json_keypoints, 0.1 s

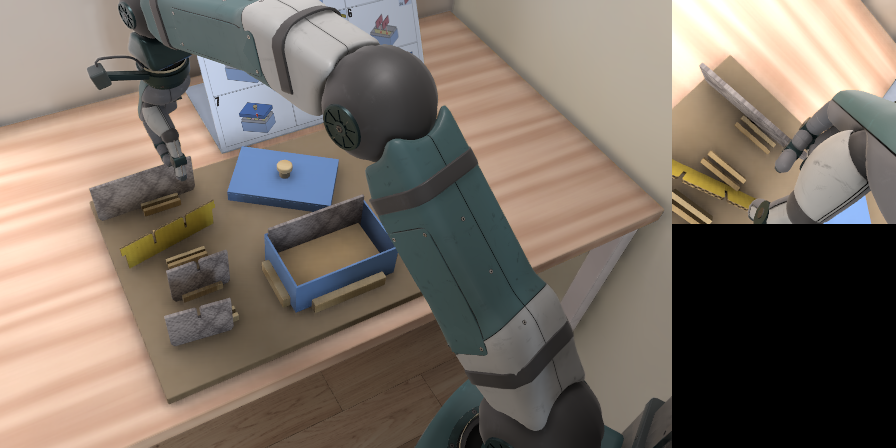R 620 -114 101, -51 30 -81, 70 -40 -59, 17, tips 15 15 124, 19 50 107, 6 43 68. Base. Camera 117 355 777, 30 -57 -76, -85 -52 6
{"arm": {"points": [682.0, -149.1, 197.4, 607.5, -106.3, 111.7, 633.2, -120.9, 89.9], "thumb": [14.9, 14.8, 124.1], "index": [19.5, 49.6, 107.1], "middle": [6.1, 43.5, 68.3]}, "base": [0.0, 0.0, 0.000]}

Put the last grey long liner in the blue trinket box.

{"arm": {"points": [720.0, -136.9, 190.9, 644.4, -95.0, 105.6, 669.9, -109.3, 83.8], "thumb": [14.8, 14.9, 124.1], "index": [19.5, 49.4, 107.0], "middle": [6.0, 43.6, 68.9]}, "base": [-0.1, 0.0, 0.000]}
